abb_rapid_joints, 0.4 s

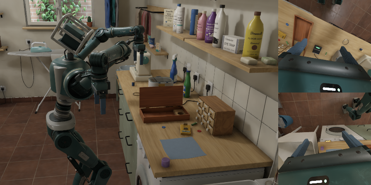R joints 134 19 63 99 48 91 52, 77 -589 311, 0 0 -100, 0 100 0, 110. L joints 133 5 -111 61 -45 98 -129, 481 17 349, 0 0 -100, 0 100 0, 110. Torso joints 420. Base. Camera -151 -1658 774, 34 88 -34, 94 -35 2
T_ROB_R: MoveAbsJ [134.0,18.5,63.4,99.5,47.8,90.8,51.6], vmax, fine, tool0;
T_ROB_R: g_MoveTo 110.0;
T_ROB_L: MoveAbsJ [132.8,4.8,-111.4,60.6,-45.4,98.3,-129.1], vmax, fine, tool0;
T_ROB_L: g_MoveTo 110.0;
Set_torso [419.8];
Set_base [0.0,0.0,0.0];

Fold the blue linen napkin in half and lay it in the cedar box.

T_ROB_R: MoveAbsJ [134.2,18.6,63.3,99.5,47.8,90.8,51.5], vmax, fine, tool0;
T_ROB_L: MoveAbsJ [132.9,4.8,-111.4,60.7,-45.3,98.3,-129.0], vmax, fine, tool0;
Set_base [32.1,8.4,13.7];
